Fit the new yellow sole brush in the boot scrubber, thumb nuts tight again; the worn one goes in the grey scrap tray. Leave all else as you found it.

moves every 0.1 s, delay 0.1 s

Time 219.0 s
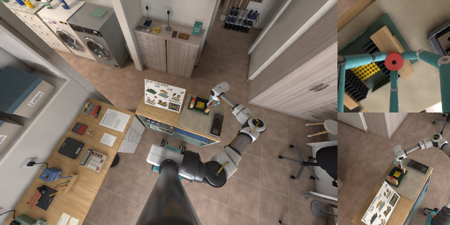C569 R610768378500600500509500400029t500480698i518511699m483511699e628669292

R499500499500566500500
R499500499500575500500
R499500499500579500500e499505501
R499500499500581500500
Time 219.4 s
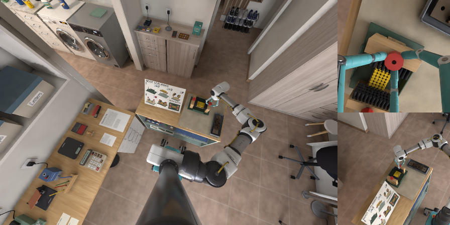C569 R610768378500600500448500415029t500480698i519511699m483511699e628670291

R499500499500581500500e499503501
R499500499500581500500
R499500499500581500500
R499500499500581500500e499505501
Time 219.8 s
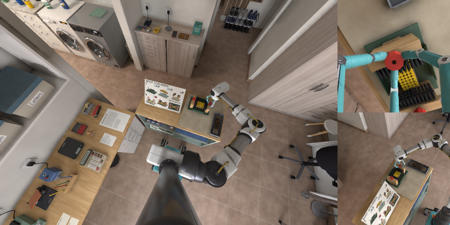C569 R610768378500600500402500481029t500479698i519511699m483511699e628671291

R499500499500580500500i472485489m525483489
R498500499500580500500
R498500499500580500500e499503501
R498500499500581500500
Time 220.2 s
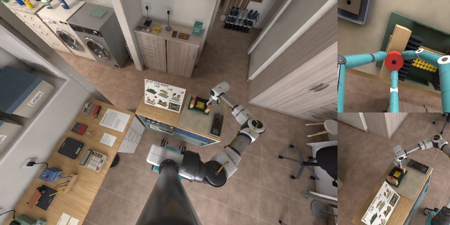C569 R610768378500600500420500560029t500479698i518511699m483510699e628672291

R498500499500581500500
R498500499500581500500
R498500499500581500500e499506499
R498500499500580500500
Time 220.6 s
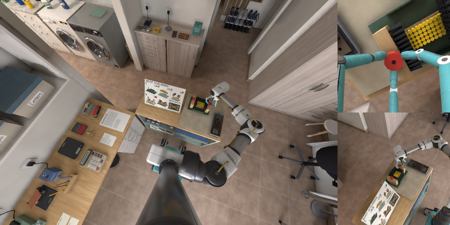C569 R610768378500600500491500600029t500479698i518511699m482510699e628673291

R498500500500580500500
R498500500500580500500e499505499
R499500500501581500500
R499500500501581500500
